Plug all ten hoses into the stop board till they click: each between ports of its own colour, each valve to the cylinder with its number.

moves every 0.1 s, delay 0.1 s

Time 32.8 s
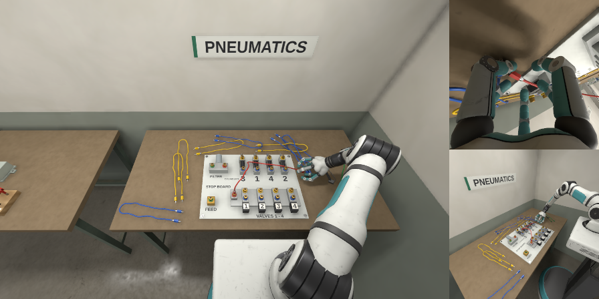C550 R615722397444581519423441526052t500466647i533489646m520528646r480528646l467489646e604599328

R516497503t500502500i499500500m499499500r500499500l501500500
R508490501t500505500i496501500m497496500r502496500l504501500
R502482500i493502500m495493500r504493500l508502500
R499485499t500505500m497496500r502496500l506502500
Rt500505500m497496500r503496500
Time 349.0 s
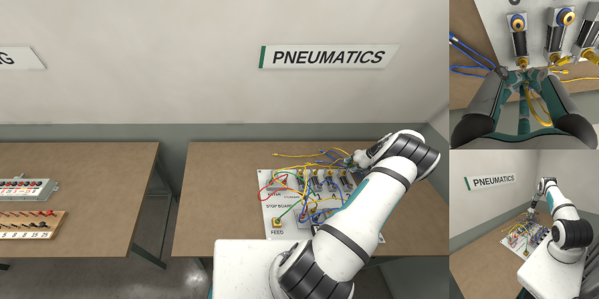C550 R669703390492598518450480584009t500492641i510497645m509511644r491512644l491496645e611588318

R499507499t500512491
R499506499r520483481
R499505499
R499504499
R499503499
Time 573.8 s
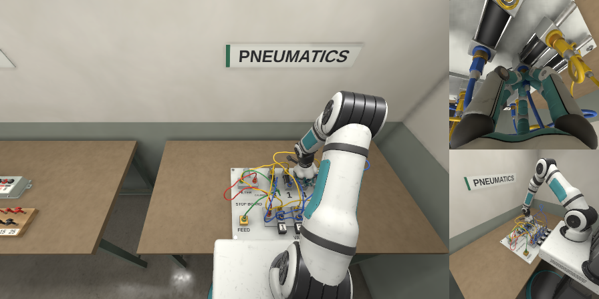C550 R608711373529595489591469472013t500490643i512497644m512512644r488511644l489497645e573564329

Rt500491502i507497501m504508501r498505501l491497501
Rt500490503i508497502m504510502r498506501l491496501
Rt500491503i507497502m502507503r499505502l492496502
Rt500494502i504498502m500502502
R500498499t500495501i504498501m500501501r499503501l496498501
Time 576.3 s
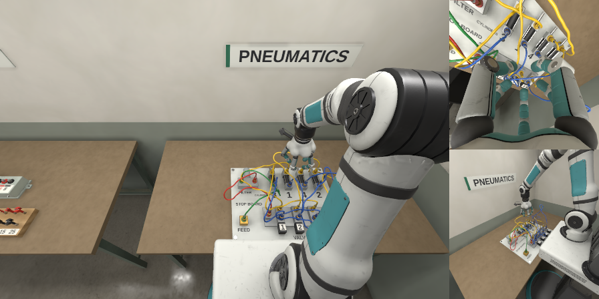C550 R582661369517598500594483470050t500467646i531490646m519527647r481526647l469490647e556533293

R492489487t500491500i508497500m505507500r495507500l492497500
R490486484502500502500t500489500i510496500m506509500r494509500l490497500
R489485483502500503500t500489500i511496500m507510500r493509500l489497500
R490485482502500504500t500492500i509497500r495507500l491497500
R490485482502500504500
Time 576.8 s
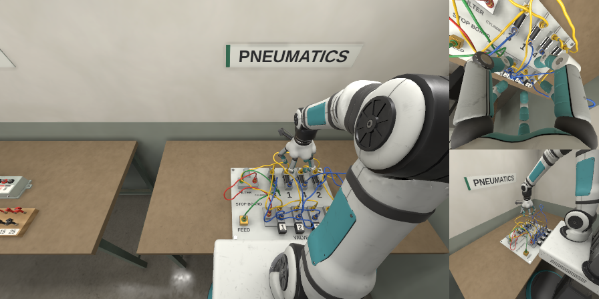C550 R577655363514599503594487469072t500455647i541486646m525535647r475535647l459487647e554530283

R489485482502500504500
R489486482502500504500
R491487484502500503500
R494490488
R496493492500500501500
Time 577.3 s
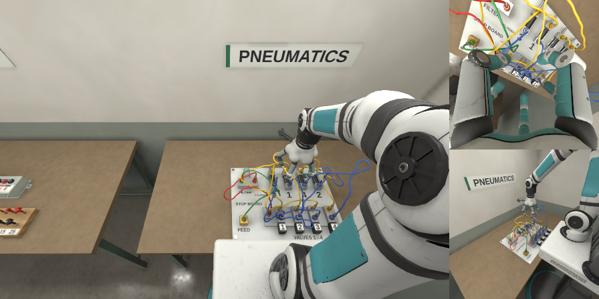C550 R571647354508599507595495469082t500451647i547485646m529539647r472539647l453485647e551527267

R498497497
R500499499
hold
hold
hold
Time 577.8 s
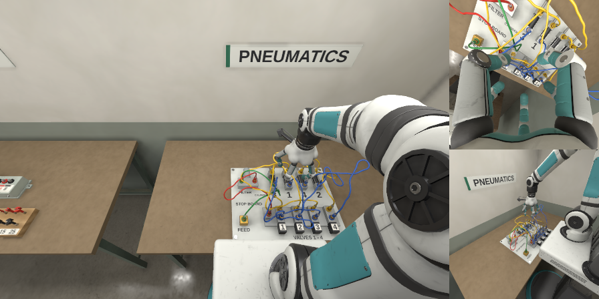C550 R570645352507599507595495469082t500451647i547485646m529540647r472539647l453485647e551527264

hold
hold
hold
hold
hold
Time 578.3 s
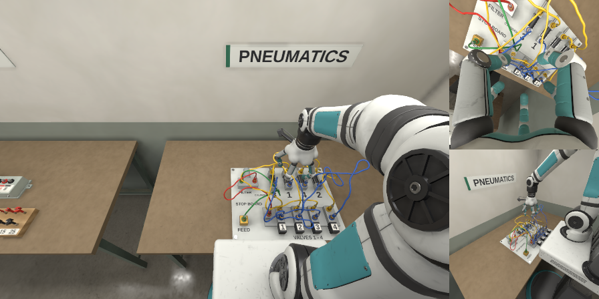C550 R570645352507600507595495469082t500451647i547485646m529540647r472539647l453485647e551527264

hold
hold
hold
hold
hold
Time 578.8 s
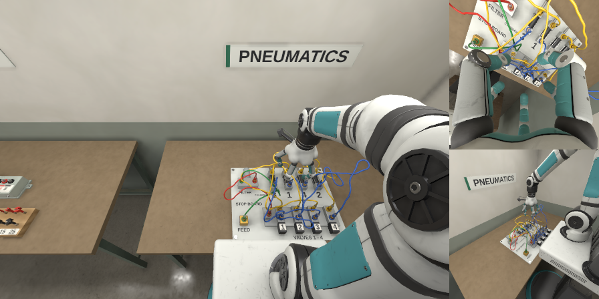C550 R570645352507600507595495469082t500451647i547485646m529540647r472539647l453485647e551527264

done
